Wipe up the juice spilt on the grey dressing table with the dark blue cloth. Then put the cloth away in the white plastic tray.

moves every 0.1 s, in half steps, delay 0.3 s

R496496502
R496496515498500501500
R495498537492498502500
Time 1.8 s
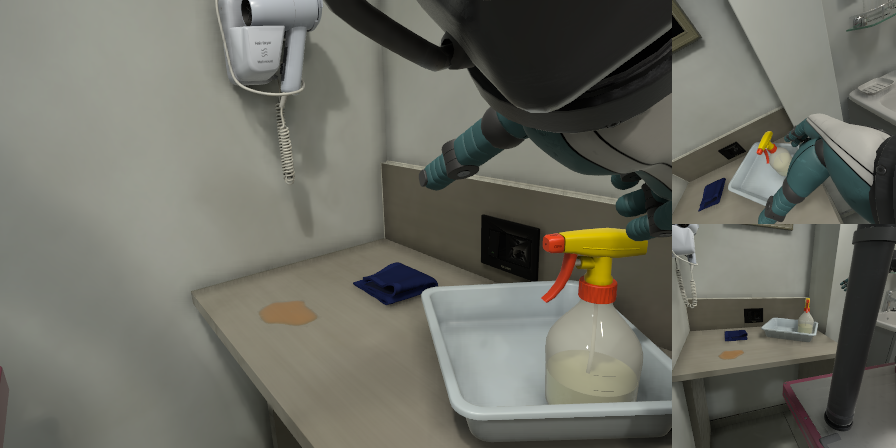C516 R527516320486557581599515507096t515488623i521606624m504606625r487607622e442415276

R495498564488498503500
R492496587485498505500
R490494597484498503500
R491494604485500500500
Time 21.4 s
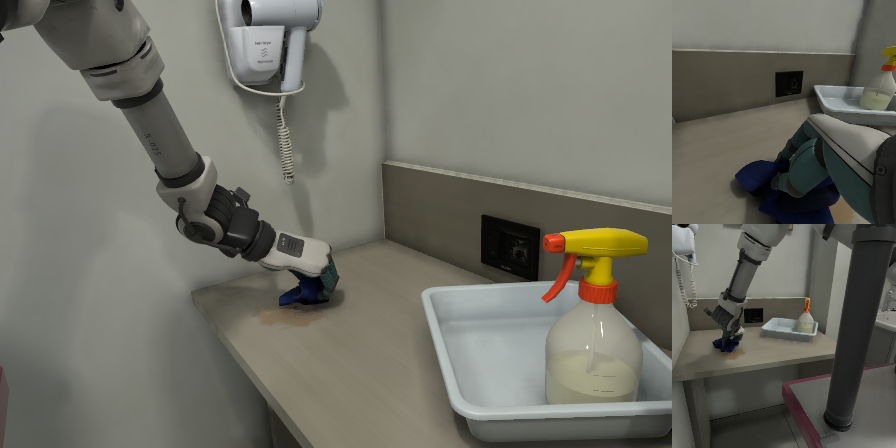C516 R491583437520584550596493475008t515527625i522550625m502550627r488549619e436465366

R435500442
R418498465
R408500496
R412500523
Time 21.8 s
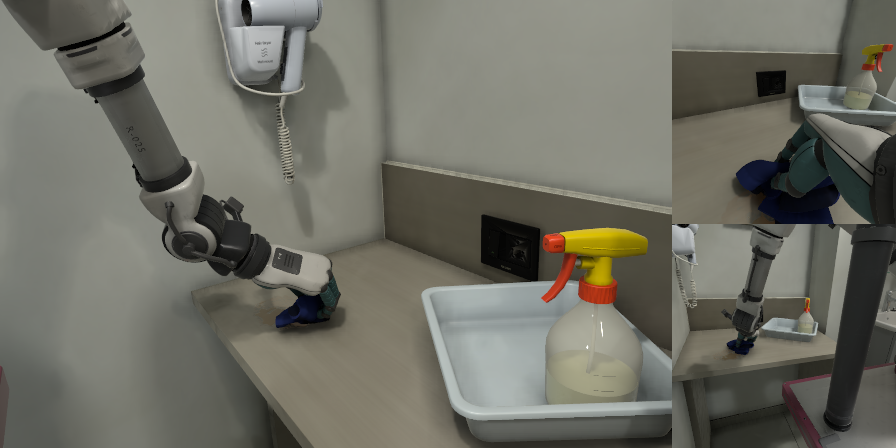C516 R484583424520584550596492475008t515527625i522550625m502550627r488549620e430458363

R422500550
R441500567
R472500577
R500498581
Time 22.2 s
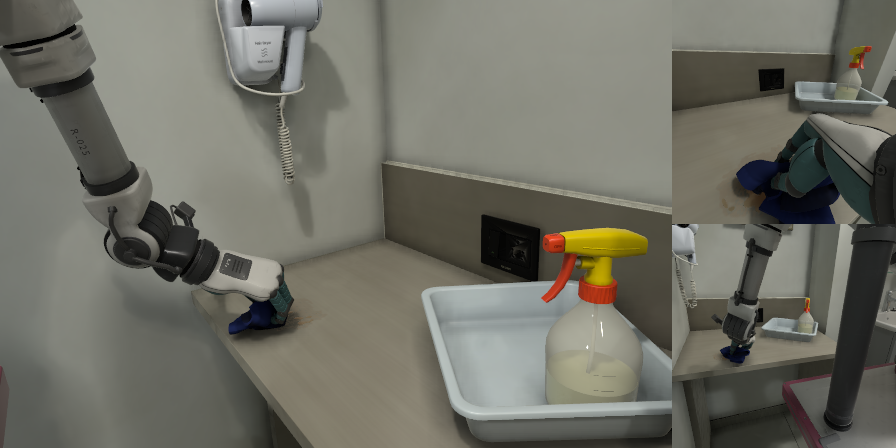C516 R465583430520584550596492474008t515527625i522550625m502550627r488550620e422459363

R535500572
R562500557
R581498528
R591498502e539508504
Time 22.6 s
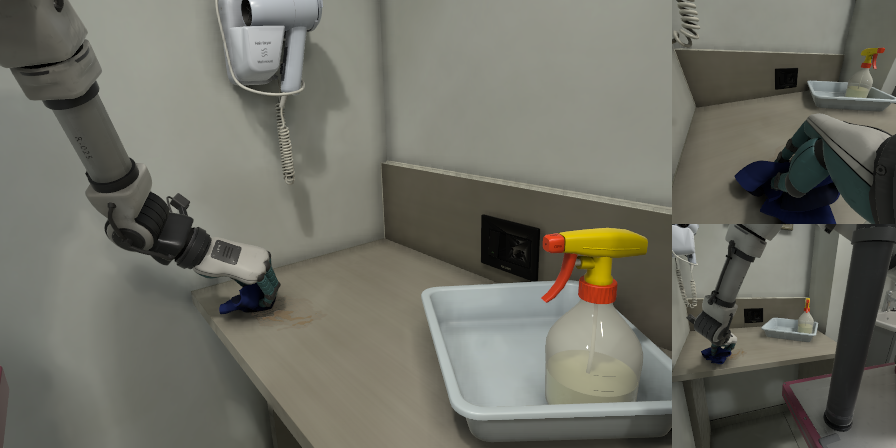C516 R468583446520585549596492475007t515527625i522550625m502550627r488548619e425466368

R587498473
R579492452
R557464456
R535430471
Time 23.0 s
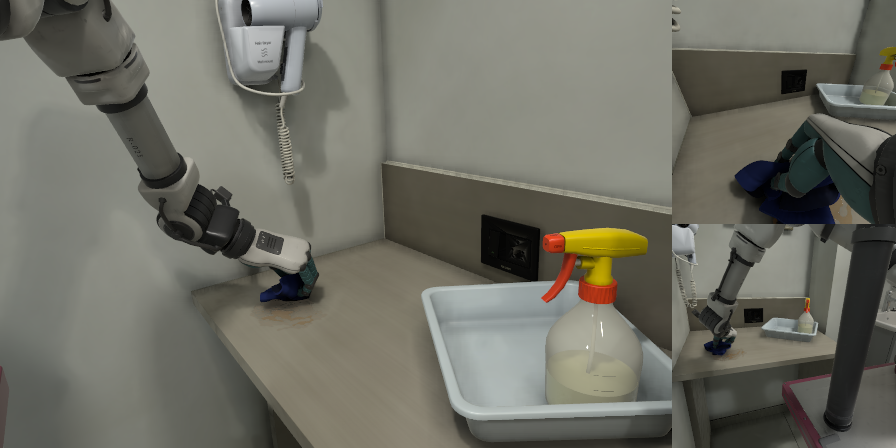C516 R486583445519584550596493475008t515527625i522550625m502550627r488548619e433468368

R515408484
R506404493
R501402497
R497404499
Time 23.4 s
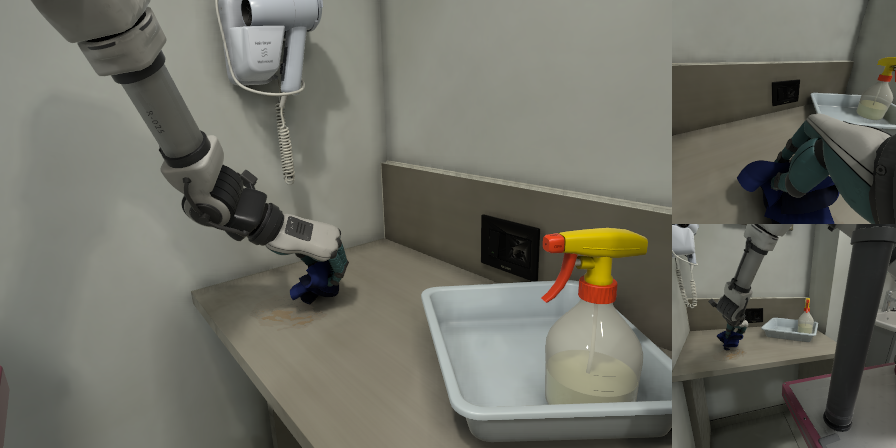C516 R493568440520584550596493475008t515527625i522550625m502550627r488549620e437457361

R497422499
R499442498e495474476
R500468500
hold
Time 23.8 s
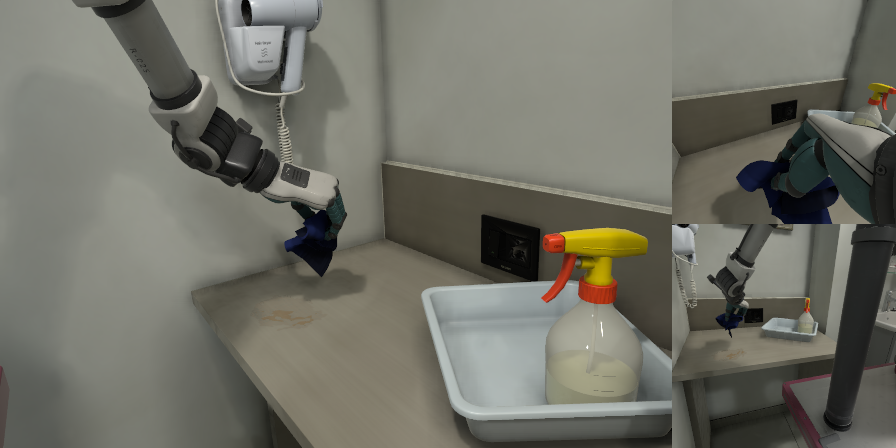C516 R493552440520584550596492475008t515527625i522550625m501550627r488549620e438446352

hold
hold
hold
hold
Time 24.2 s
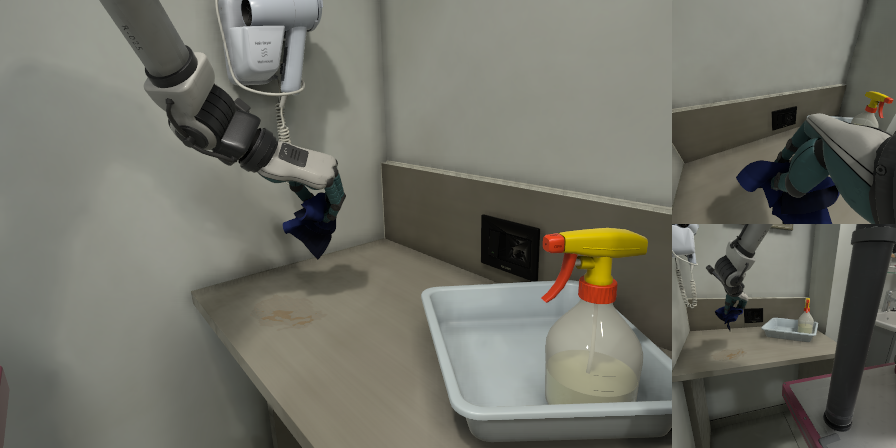C516 R493548440520584550596492475008t515527625i522550625m501550627r488549620e437444350

hold
hold
hold
hold
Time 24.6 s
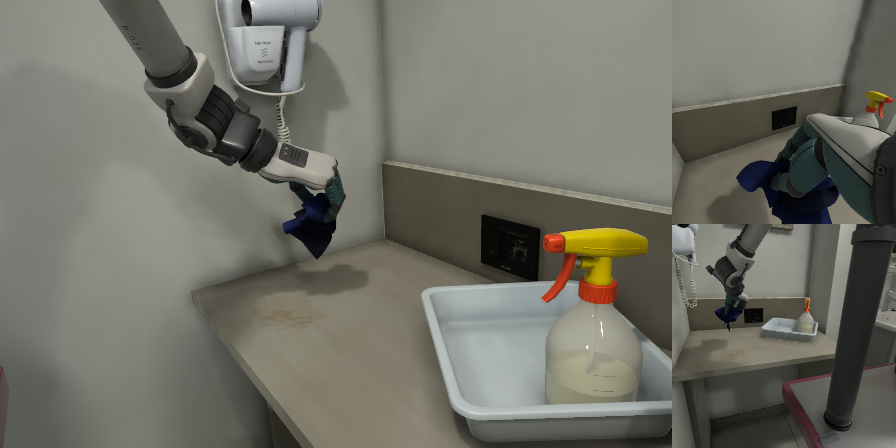C516 R493548440520584550596492475008t515527625i522550625m501550627r488549620e437445350

hold
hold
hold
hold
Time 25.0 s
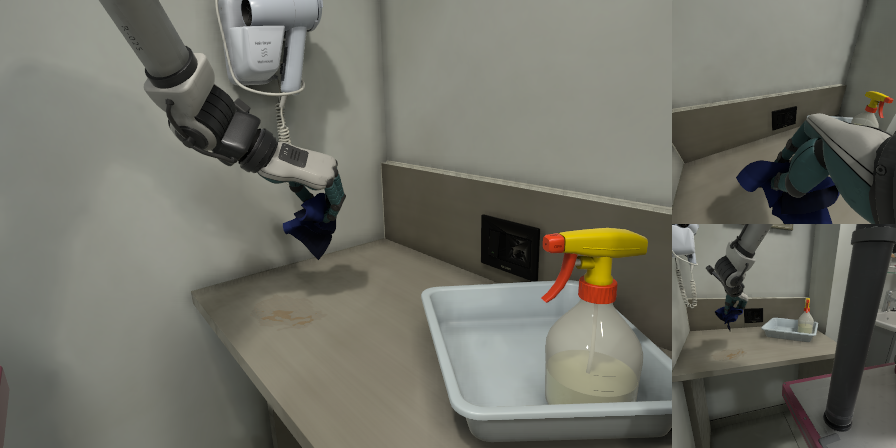C516 R493548440520584550596492475008t515527625i522550625m501550627r488549620e437445350

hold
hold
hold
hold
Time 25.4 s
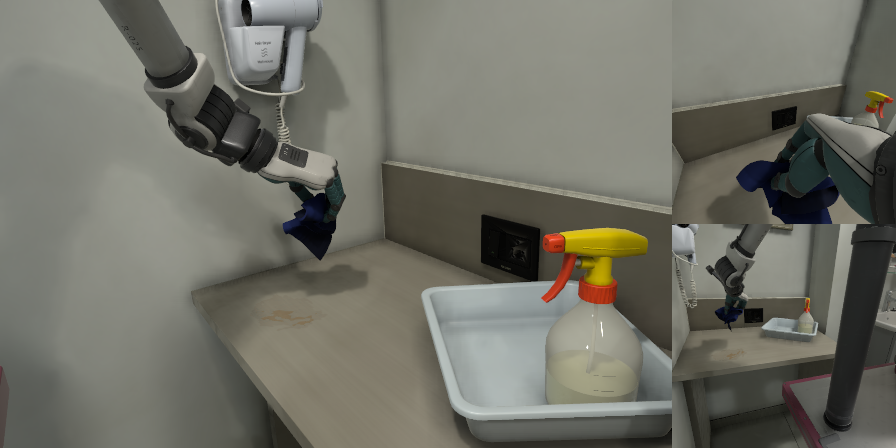C516 R493548440520584550596492475008t515527625i522550625m501550627r488549620e437445350

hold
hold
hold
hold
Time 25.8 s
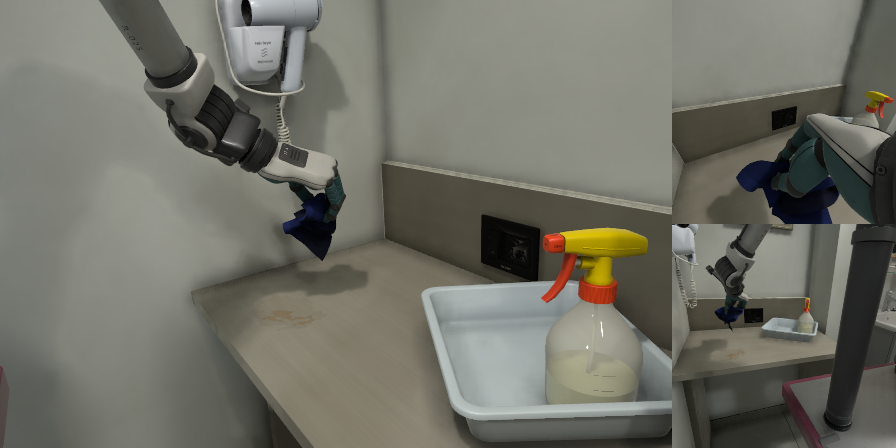C516 R493548440520584550596492475008t515527625i522550625m501550627r488549620e437445350

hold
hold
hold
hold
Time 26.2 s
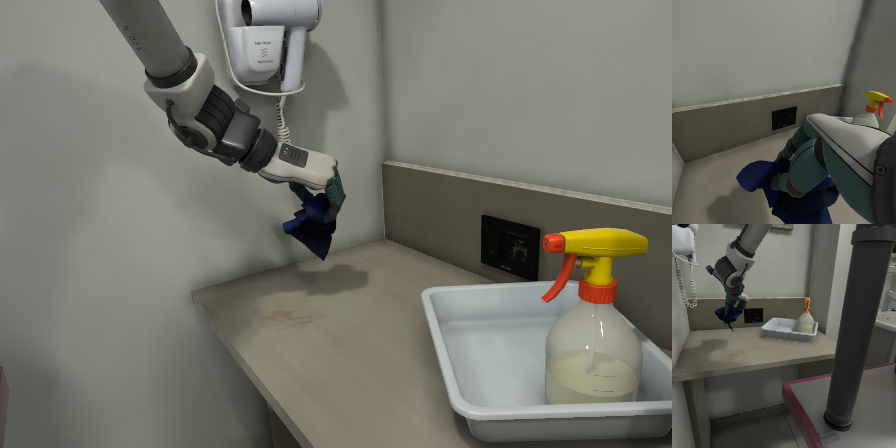C516 R493548440520584550596492475008t515527625i522550625m501550627r488549620e437445350

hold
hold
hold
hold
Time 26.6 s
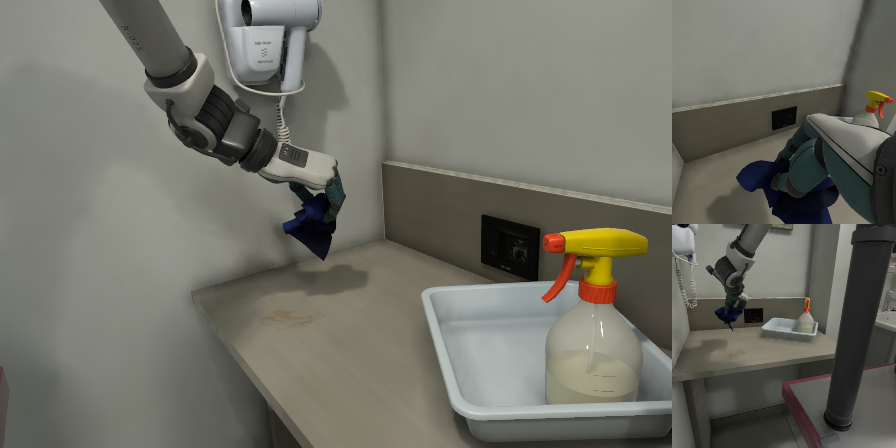C516 R493548440520584550596492475008t515527625i522550625m501550627r488549620e437445350

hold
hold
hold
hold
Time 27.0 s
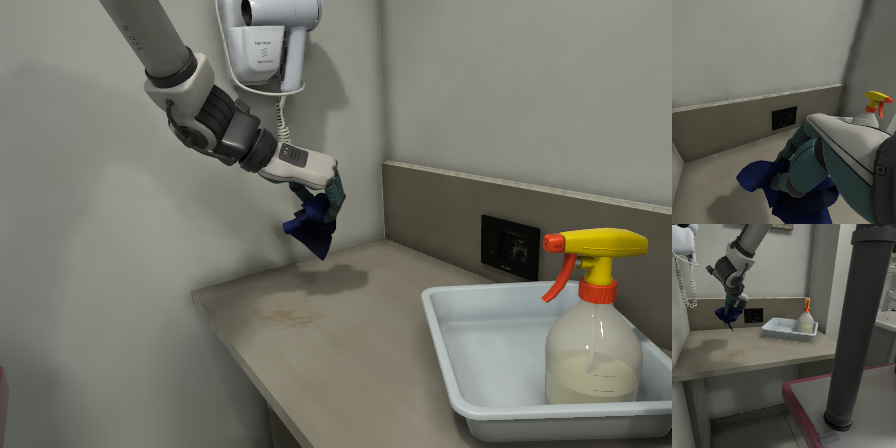C516 R493548440520584550596492475008t515527625i522550625m501550627r488549620e437445350

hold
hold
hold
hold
